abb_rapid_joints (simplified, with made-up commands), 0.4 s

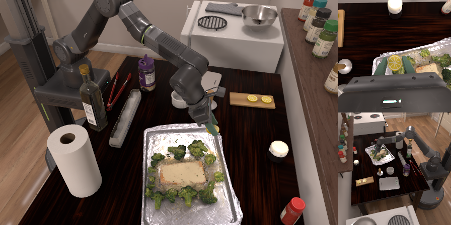R joints 22 55 51 19 49 142, 751 -292 115, 50 6 -87, 12 -99 0, 42. Torso joints 365. Base. Camera 734 -954 786, -16 71 -68, 98 22 0
MoveAbsJ [22.4,54.9,50.6,18.9,49.2,141.8], v10, fine, tool0;
g_MoveTo 42.4;
Set_torso [365.2];
Set_base [0.0,0.0,0.0];

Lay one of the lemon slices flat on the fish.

MoveAbsJ [29.8,57.9,46.1,19.0,50.9,140.8], v300, fine, tool0;
g_MoveTo 40.8;
Set_base [0.2,-0.1,0.0];
